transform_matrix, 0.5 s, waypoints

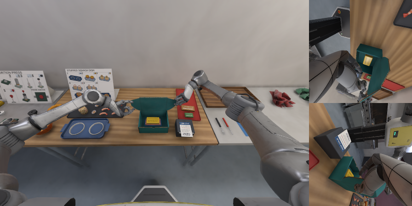R 668 -156 1087, 14 70 -70, -98 20 0, 17, tips 15 27 134, 17 74 135, 7 47 80, -11 43 71. L 587 144 1133, 59 -77 -23, 54 16 83, 16, tips 15 -29 134, 17 -74 135, 7 -47 79, -11 -43 71. Base. Head 0 46. Camera 138 1 1624, 69 0 -72, 0 -100 0
right matrix: -0.138 -0.980 0.143 0.668 -0.689 0.199 0.697 -0.156 -0.711 -0.002 -0.703 1.087; gripper: 0.017; thumb: 0.015 0.027 0.134; index: 0.017 0.074 0.135; middle: 0.007 0.047 0.080; ring: -0.011 0.043 0.071
left matrix: 0.600 0.536 0.594 0.587 0.616 0.164 -0.770 0.144 -0.510 0.828 -0.232 1.133; gripper: 0.016; thumb: 0.015 -0.029 0.134; index: 0.017 -0.074 0.135; middle: 0.007 -0.047 0.079; ring: -0.011 -0.043 0.071
base: 0.000 0.000 0.000
head: -0.002 0.799

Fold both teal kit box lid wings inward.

right matrix: -0.138 -0.980 0.143 0.668 -0.689 0.199 0.697 -0.156 -0.711 -0.003 -0.703 1.087; gripper: 0.018
left matrix: 0.281 0.844 0.456 0.609 0.654 0.180 -0.735 0.207 -0.702 0.505 -0.502 1.139; gripper: 0.017; thumb: 0.015 -0.027 0.135; middle: 0.007 -0.046 0.079
head: -0.003 0.798
